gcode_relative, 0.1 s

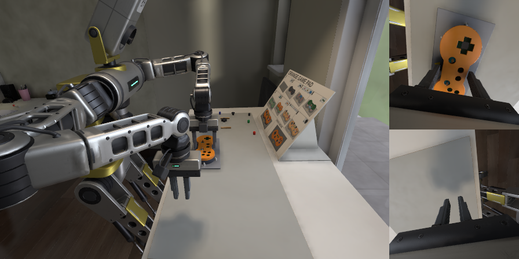R 292 -305 83, 0 0 -100, -100 5 0, 20. L 352 11 47, 0 0 -100, 100 -5 0, 66. Base. Camera 370 -725 470, -7 90 -43, 100 4 -7

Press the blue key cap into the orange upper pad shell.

T2 G91 G1 X0.0 Y0.5 Z6.6
